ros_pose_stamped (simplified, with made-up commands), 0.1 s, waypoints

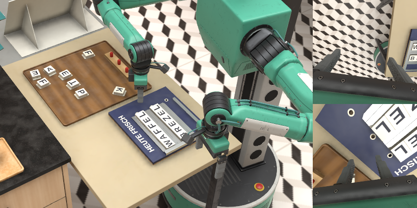R 449 9 58, 0 1 -100, 38 93 1, 49. L 453 530 252, -1 0 -100, 0 -100 0, 110. Base. Camera 1032 1350 1421, -32 -65 -69, -91 40 4
right_pose: {position: {x: 0.4495, y: 0.0092, z: 0.0584}, orientation: {x: -0.192, y: -0.981, z: -0.004, w: 0.003}}
right_gripper: {position: 0.0489}
left_pose: {position: {x: 0.4528, y: 0.5303, z: 0.2517}, orientation: {x: -1.000, y: 0.000, z: 0.004, w: 0.002}}
left_gripper: {position: 0.1100}
base: {forward: 0.0000, left: 0.0000, turn_left: 0.000}

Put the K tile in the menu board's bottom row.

right_pose: {position: {x: 0.4732, y: -0.0364, z: 0.0585}, orientation: {x: 0.096, y: -0.995, z: -0.003, w: 0.003}}
left_pose: {position: {x: 0.4527, y: 0.5299, z: 0.2518}, orientation: {x: -1.000, y: 0.000, z: 0.000, w: 0.000}}
base: {forward: 0.0000, left: 0.0001, turn_left: 0.000}
